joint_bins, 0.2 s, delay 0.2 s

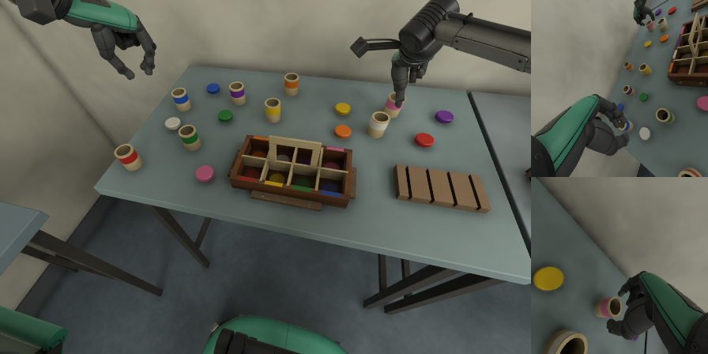R joints 98 21 -95 59 55 -65 44, 723 -157 60, -1 -26 -97, 100 -1 -1, 31, tips 15 15 124, 15 78 125, 6 44 74, -10 40 66, -21 39 60. L joints 90 85 -66 106 94 -65 -18, 520 379 189, 10 14 -98, -81 58 1, 17, tips 15 -31 124, 24 -63 126, 6 -63 125, -10 -40 66, -22 -39 60. Torso joints 194. Base. Camera 158 20 430, 56 18 -81, 24 -97 -5

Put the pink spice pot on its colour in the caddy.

128 127 128 127 128 128 128 81 128 128 128 128 128 128 128 128 128 128 128 128 128 128 128 128 128 128 128 128 128 128 45 128 128 128 128 128 128 128 128 128 128 128 128 128 128 128 128 128 128 128
